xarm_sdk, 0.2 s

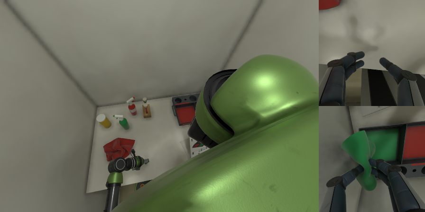R 219 -798 1008, 0 0 -100, 48 88 0, 7, tips 0 -23 143, 12 0 145, -12 1 145. L 232 -7 891, -8 -13 -99, -32 -94 15, 34, tips 0 26 146, 12 -25 147, -12 -25 147. Base. Head -38 57. Camera 86 -46 1781, 42 -33 -84, -62 -78 0
right.set_servo_cartesian([219.1, -797.8, 1008.3, 179.8, 0.0, 151.6])
right.set_gripper_position(44)
right.move_thumb(0.0, -23.3, 143.4)
right.move_index(11.5, -0.2, 145.4)
right.move_middle(-11.5, 0.8, 144.7)
left.set_servo_cartesian([232.0, -7.0, 891.2, 171.5, 1.8, -19.1])
left.set_gripper_position(231)
left.move_thumb(0.0, 26.4, 145.7)
left.move_index(11.5, -25.0, 146.9)
left.move_middle(-11.5, -25.0, 146.5)
base.move(0.0, 0.0, 0.0)
head.move(-38.3, 57.3)

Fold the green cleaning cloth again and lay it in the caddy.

right.set_servo_cartesian([215.8, -805.7, 966.2, 179.9, 0.0, 151.3])
right.set_gripper_position(0)
right.move_thumb(0.0, 5.5, 130.2)
right.move_index(11.5, -22.9, 131.2)
right.move_middle(-11.5, -20.8, 131.5)
left.set_servo_cartesian([232.0, -7.2, 891.1, 171.4, 1.8, -19.1])
left.set_gripper_position(230)
left.move_thumb(0.0, 26.6, 145.8)
left.move_index(11.5, -25.4, 147.4)
left.move_middle(-11.5, -25.4, 147.0)
